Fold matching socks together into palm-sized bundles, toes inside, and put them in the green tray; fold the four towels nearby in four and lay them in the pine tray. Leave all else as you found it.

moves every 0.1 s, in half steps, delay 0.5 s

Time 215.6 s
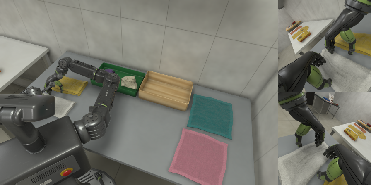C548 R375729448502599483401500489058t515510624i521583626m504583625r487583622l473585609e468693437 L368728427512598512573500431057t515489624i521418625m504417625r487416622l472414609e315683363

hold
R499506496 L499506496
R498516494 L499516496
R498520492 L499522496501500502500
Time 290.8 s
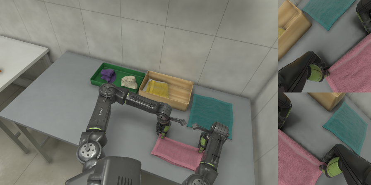C548 R592742361483589458525545586001t516530624i521546624m504545624r487547621l472549609e558685295 L544740381482589458456455423000t515465625i521449626m505449626r487453622l472451609e468680405

R502494508511500495500i500505499 L504496507512500497500t500504501i500497500m500496501l501498500
R503496512513500494500i500499500m500503501r500503500 L505496511511500495500t500500501i500502500r500496500
R506496515515500494500 L507494517515500494500t500499500
R507494519517500493500 L508494521517500493500
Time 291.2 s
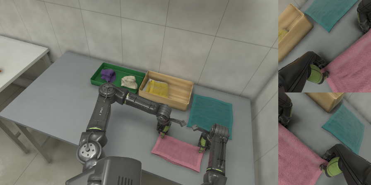C548 R593741362484591462526541588015t515530624i521560626m504560625r487564622l472566610e567685288 L545740382485591462455460420015t515468624i521437626m504439624r487437622l471434610e468680405

R510490520517500495500 L510490522517500493500e500492500
R511484524517500495500 L511486524517500493500e502488499
R511474524517500493500 L511474524519500493500
R508464521518500491500 L508464523519500493500
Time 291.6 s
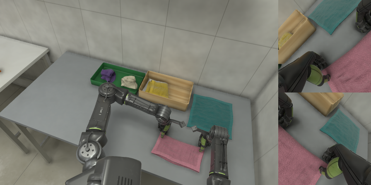C548 R594741365488595470527532591027t515526624i521568625m504568625r488567622l472570609e571686284 L546739385488595470454468417028t515475625i521432625m504432625r488432622l472430610e468680405

R503456510519500493500 L505456511517500493500
R499454498517500493500 L500456500515500494500
R498470494 L499470496511500495500
L499488496
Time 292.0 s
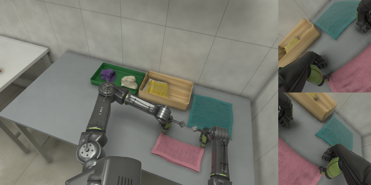C548 R596739371492598482528519594027t515526624i521567625m504568626r487568622l472570609e572686283 L548737391493598482453481414027t515474624i521433625m504433625r488432621l473430610e468678405

hold
hold
hold
hold
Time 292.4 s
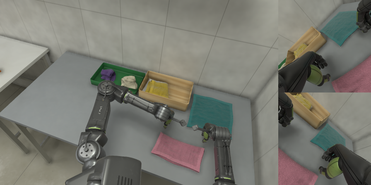C548 R597730373498600495529506596027t515526624i521567625m504568626r487568622l472570609e576683278 L549729394498600494452494412027t515474624i521433625m504433625r488432621l473430610e467676405

hold
L501498496
hold
hold
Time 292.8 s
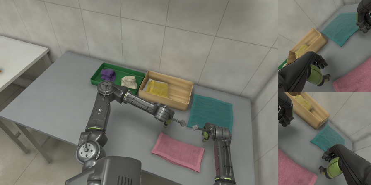C548 R597730373498600495529506596027t515526624i521567625m504568626r487568622l472570609e577683278 L549729394499600495452495412027t515474624i521433625m504433625r488432621l473430610e467676405

hold
R492496488502506499500t500488501i500513500m500512500r500511500l500512500 L502496499500510500500t500512500i500487500m500488500r500489500l500488500
R483496478502512501500t500485501i500516500m500515500l501513500 L506496500499518498500t500515500i500484500m500485500r500485500l500487500
R480498473503516503500t500487500r500512500 L508496500499524498500r500488500
R477498471501518504500r500508500l500505500 L510496497499528496500r500493500l500493499
R475496470501520502500l499504500 L510496497499530496500m500498500
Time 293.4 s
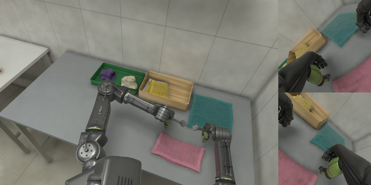C548 R597730373498600495529506596027t515526624i521567625m504568626r487568622l472570609e577683278 L550729393499600495452495412027t515474624i521433625m504433625r488432621l473430610e468676405

R472496468502520501500e515482473 L510496497499532496500
R472498468503520503500l500501500 L512496497499534496500e485502500
R471498471503522503500 L513496494499534496500e485496500
R470496475503522503500 L514496492497532497500
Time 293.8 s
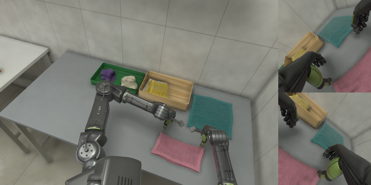C548 R594730369496600497538504592055t515512625i521582625m504582626r487580622l473582609e580682272 L551728394499600495440495420055t515488624i521418625m504418625r488419622l472418610e465676405

R472498475501522504500 L514498492497532497500
R473494477502520501500 L514494492497534497500
R471498477502520501500 L514496490497532497500
R471498479502522501500 L513496486497532497500
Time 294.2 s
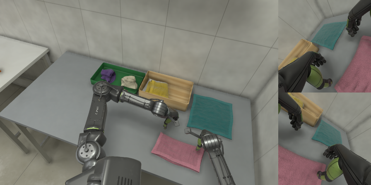C548 R588729363495600499552503586057t515511624i521583625m504583626r487583622l472586609e584679266 L554728393500600494422496438057t515489624i521417625m504417625r488417622l472414609e461677405

R471498479502522501500 L512496484497534497500
R472498481502520501500 L512496484497534497500
R472498483502520501500 L512496484498534499500
R473496485502522501500 L512496482498532499500
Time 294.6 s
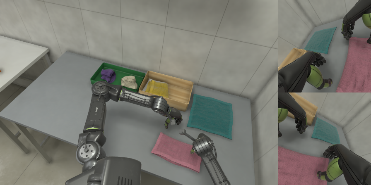C548 R582729359494600503565502576057t515511624i521583625m504583626r487583622l472585609e585677262 L557728392500600492409497459057t515489624i521417625m504417625r488417622l472414609e460678405

R473496485502522501500 L511496480497532497500
R473496487502520501500 L511496480497534497500
R474498489502520501500 L511496480498534499500
R474498489502520499500 L510496476498534499500e520500498
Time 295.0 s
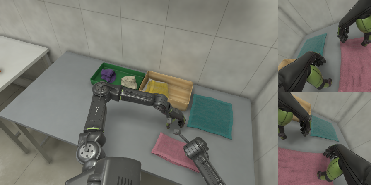C548 R576729355493600506576501565057t515511624i521583625m504583626r487583622l472585609e586676262 L560727389500600490401498483057t515489624i521417625m504417625r488417622l472414609e461679405

R476498490502522499500e489492520 L509496474498534499500
R476496490502522501500 L508496477498532499500
R477496492502520501500 L507496475496532499500
R479500491502520499500 L505498474496534501500
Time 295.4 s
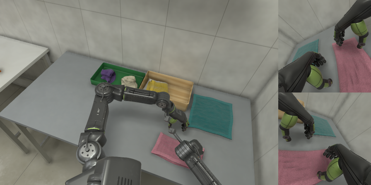C548 R570729353494599510586500551057t515511624i521583625m504583626r487583622l472585609e585676264 L563727385499599488400500509057t515489624i521417625m504417625r488417622l472414609e464680405

R479498493502520499500 L505496474498534501500
R481496493502520499500 L505496474498532501500
R481496493502520499500 L503496474498532501500
R484496494502520499500 L501496475498530499500
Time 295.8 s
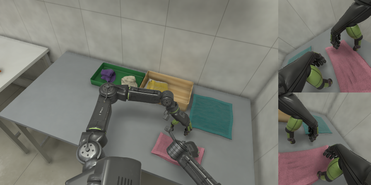C548 R565729351495599513593500537057t515511624i521583625m504583626r487583622l472585609e582675268 L565727381496599487406501533057t515489624i521417625m504417625r488417622l472414609e469680405

R486500496502518499500 L501500475498526501500
R489514499502518499500 L501512475498524501500
R490530501502518499500 L501528475498522501500
R494538502500514500500 L499538482500516500500
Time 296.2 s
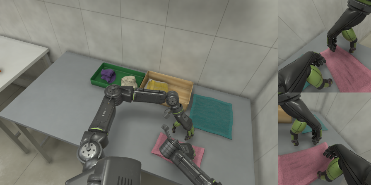C548 R561728350498599515598499522057t515511624i521583625m504583626r487583622l472585609e580675272 L566727375492599487417501556057t515489624i521417625m504417625r488417622l472414609e476682404

R498540501500510500500 L499540490500510500500
R499536498 L498536494
R499532498e500538500 L499532496e504506499
R499526498500500500500 L499524496e504506499
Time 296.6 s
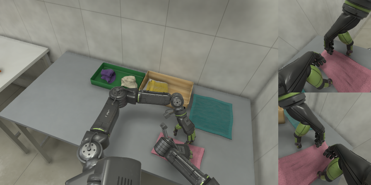C548 R558731350501599517600498508057t515511624i521583625m504583626r487583622l472585609e577677277 L566729370490599487430502571057t515489624i521417625m504417625r488417622l472414609e481684402

R499518498 L499518498e504508499
R499510498
L499504498m500499500
hold
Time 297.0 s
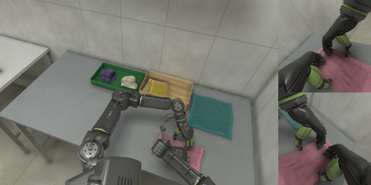C548 R558739351502599517600498502057t515511624i521583625m504583626r487583622l472585609e575682280 L566737368488599487435502576057t515489624i521417625m504417625r488417622l472414609e484689402

hold
Rt500505500i500495500m500495500r500495500l500495500 Lt500494500i500505500m500504500r500505500l500506500
R499504498
Rt500505500i500495500r500495500 Li500505500m500505500l500506500
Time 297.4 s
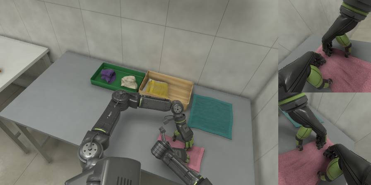C548 R558742351502599517600498501057t515511624i521583625m504583625r487583622l472585609e575686280 L566740368489599487435502576057t515489624i521417625m504418625r488417622l472414609e484689402

R497504497t500505500i500495500m500495500r500495500l500496500 Lt499496500i500505500m500504500r500505500l500506500
Ri500495500r500495500l500496500 Lt499496500i500505500m500504500r500505500l500506500
Rt500504500i500495500m499495500r500495500l500495500 Li500505500m500504500r500505500l500506500
Rt500504500i500495500m499495500r500495500l500496500 Lt500496500i500505500m499504500r500505500l500506500
Rt500504500i500494500r500495500l500495500 Lt500496500i500505500m499504500r500505500l500505500
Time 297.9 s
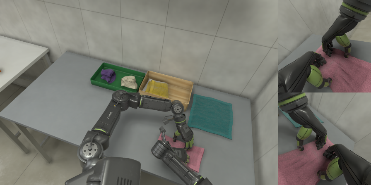C548 R558742351502599517600497501051t515513624i521579625m504580625r488580622l473581609e575686280 L566740368489599487435503576050t516486624i521421625m504420625r488420622l472420609e484689401

Rt500504500i500494500m500495500r500495500l500495500 Lt500495500i500505500m499504500r499505500l500505500
Rt500505500i500494500m500495500r500495500l500495500 Lt500495500i500505500m500504500r499505500l500505500
Ri500494500r500495500l500495500 Lt500495500i500505500m500504500r499505500l500505500
Rt500505500i500494500m499495500r500495500l500495500 Lt500495500i500505500m500504500r500506500l500505500
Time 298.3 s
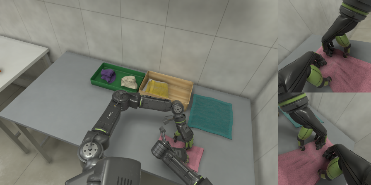C548 R558742351502599517600498501044t515517624i521574626m504576625r488576622l472576609e575686280 L566740368489599487435503576043t515483624i521426625m505423625r488424622l472427609e484689401

Rt499505500i500493500m499495500r499494500l500495500 Lt500495500i500505500m500504500r500506500l500505500
Rt499505500i500493500m499495500r499494500l500495500 Lt500494500i500505500m500505500r500506499l500505500
Rt499505500i500492499m500495500r500494500l500494500 Lt499494500i500505500r499507499l500505500
Rt500506500i500492499m500494500r500494499l500494500 Lt499494500i500506500m500499500l501505500
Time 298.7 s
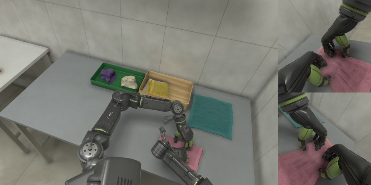C548 R558742351502599517600498502035t515520624i521568626m505572625r488572622l472570609e575686280 L566740368489599487435503576034t515479625i521432625m504427625r488427622l472433609e484689401

Rt500506500i500492499m500494500r500493499l500494500 Lt499494500i500506500r499506500l501505500
Rt500506500i500493500m499494500r500493499l500494500 Lt500494500i500506500r500501500l500505500
Rt500507499i500493499m499498499l500494500 Lt500493499i500507499l500505500
Rt500507499i500492498r500494500l501494500 Lt500492499i500508499l500505500
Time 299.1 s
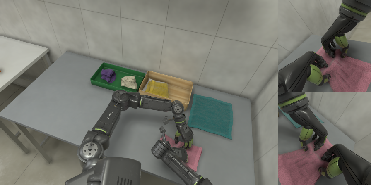C548 R558742351502599517600497502026t515525625i521562626m504569626r487567622l472564609e575686280 L566740368489599487435503576025t516473625i521437626m504431625r488430622l472439609e484689401

Rt499508499i500492498r500494500l501494500 Li499508499l500505500
Ri499496499r500494499 Lt499493499i499504499
Rt500508498i499494498m500499500r500497499l500501500 Lt500491497i499508497m500502500l500494500
Rt501521493i498486495m500494499r500495498 Lt502478492i499515494m500506499r500504499
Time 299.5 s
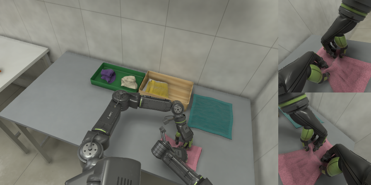C548 R558742351502598517600497502016t516529625i521556627m505566626r488562622l472556609e575686280 L566740368489599487435503576018t515469625i522442626m504430625r488432622l472445609e484689401

Rt503532486i498480491m500491497r500494498 Lt504466485i498521491m500509498r500505498l500494500
Rt503535483i497479490m500491497 Lt504463482i498521490m500509497r500506498
Ri497478490m500493497r501495498 Li497521490r499505499l500501500
Lt504466483r499503499
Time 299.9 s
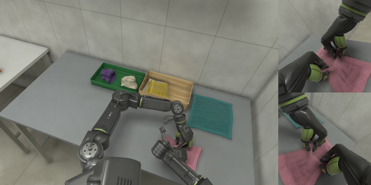C548 R558742351502599517600497501012t516532625i522553626m504565625r487559623l473550610e575686280 L566740368489599487435503576014t515466625i521445627m504430625r488431622l472451609e484689401

Rt503531485l500499500 Li498524489r500503499
Ri497476489m500495499
L499504502i497525489m500503499
Rt503532485l500499500
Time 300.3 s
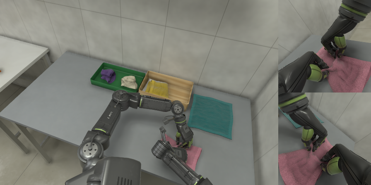C548 R558742351502599517600498501003t516538624i521553627m504559623r487556621l472553610e575686280 L566740368489598487435503576006t515462624i521445627m504436624r488434621l472444609e484689401

Rt503532484
Rm501495498l500499500
R496504495i497475488 Lm500504499l500501500
R496496495 L499496502
R496486495 L499486502
R497476497 L500474500
R497466497501500502500 L500464500502500501500i496526489
R499458496 L500458500
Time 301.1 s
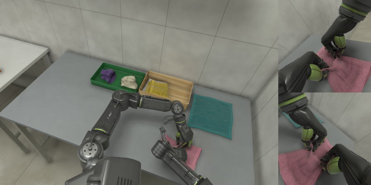C548 R558742351502599517600498501002t516539624i521554627m504558624r488554620l472551610e575686280 L566740368489599487435503576004t516461624i523444627m505438623r488434621l472445609e484689401

R499458496 L501456498r500501500
R499460496501500502500 L499458498t504467483
R499460496e499466498 L500460500
R499464496e498458499 L500462500502500501500
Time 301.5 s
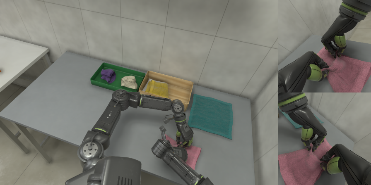C548 R558739351502599517600498501002t517539624i522554627m505558624r488552620l472551610e575685280 L566738368488598487435502576004t516460624i523444627m504439623r488436620l472446609e484688402

R499468498e499464496 L502466499r500501500
R499482496e499484498 L499480498
R499492496e498492501
L500496500r500501500
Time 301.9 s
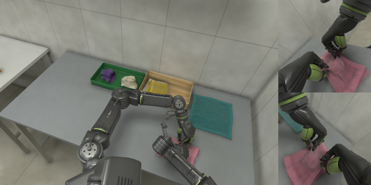C548 R558731351500599517600499501001t517539624i522554627m505557624r488552620l472551610e576681279 L566729368488599488435501576003t515460624i522445627m504439623r488437620l472446609e484685402

hold
hold
hold
Lr500501500
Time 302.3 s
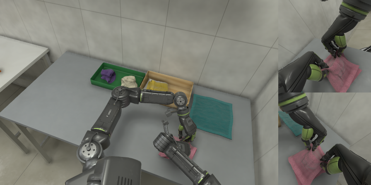C548 R558725351500598517600500501001t517539624i522554627m505557624r488552620l472551610e575674279 L566723368487599489435500576003t515460624i522444627m504439623r488438620l472446609e485682401

L500496500
R499488498500498500500 L500486500500498500500
R499474498500496500500 L500474500500496500500
R501464498500494500500e500468492 L499464502500494500500r500501500
R501460498500494500500e497456490 L497460503500494500500
R501460498500494500500e499460488 L499458502502494499500
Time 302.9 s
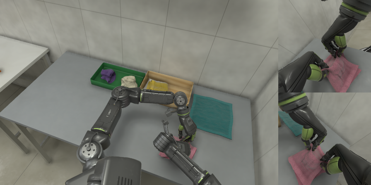C548 R558725351500599517600500501001t517539624i522554627m505558624r488552620l472551610e575674278 L566723368487599489435500576003t515460624i522444627m504439623r488439620l472446609e485682401

R501460498501494502500e499472490 L499458502502492499500r500501500
R503460497501494502500e499468488 L499460502500492500500
R501460498500494500500e495462489 L499460502500494500500
R501464498500494500500e493466491 L499462502500494500500r500501500
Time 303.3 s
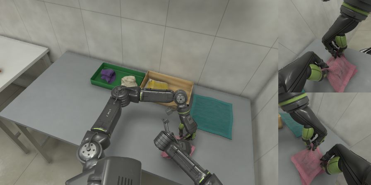C548 R558721351500599517600500504001t517539624i522554627m505557624r488552620l472551610e575670278 L566719369487598488433500574003t515460624i522444627m504439623r488439620l472446609e484681401

R501470498500494500500 L498468501
R501480496 L500480500502498499500
Lr500502500
R499498496
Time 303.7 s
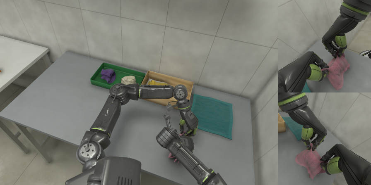C548 R559712351498598517600500508001t517539624i522554627m505557624r488552620l472551610e575662275 L565711369488598487429500571003t515460624i522444627m504439623r488440620l472446609e483677402

hold
Lr500502499
hold
hold
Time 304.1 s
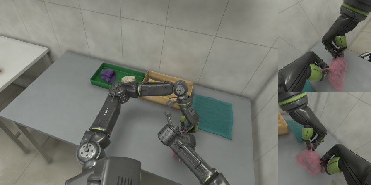C548 R559706352498598517599500511001t517539624i522554627m505557624r488552620l472551610e574657274 L565704369488598487427501569003t515460624i522444627m504439623r488441621l472446609e483674401

Lr500501500
hold
hold
hold
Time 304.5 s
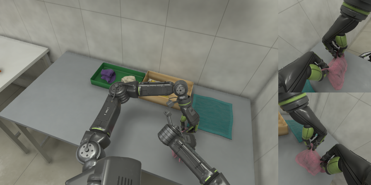C548 R559706352498598517599500511001t517539624i522554627m505557624r488552620l472551610e574657274 L565704370488598487427500569003t515460624i522444627m504439623r488442621l472446609e483674401

Lr500501500
hold
hold
Lr500501500
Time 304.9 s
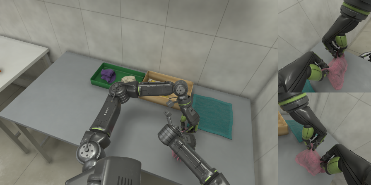C548 R559706352498598517599500511001t517539624i522554627m505557624r488552620l472551610e574657274 L565704369488598487427500569003t515460624i522444627m504439623r488443620l472446609e483674401

hold
hold
R508496485498492501500 L504496491501492502500r500502500
R520494474498484501500 L509494481501484502500e499486498
